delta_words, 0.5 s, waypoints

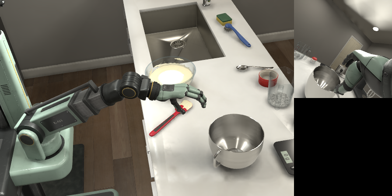R 79 867 983, 57 82 -7, 82 -57 -10, 73, tips 15 3 124, 21 91 125, 4 91 125, -13 92 122. Camera 1150, -6 64 77, 100 9 0

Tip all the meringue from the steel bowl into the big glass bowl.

done
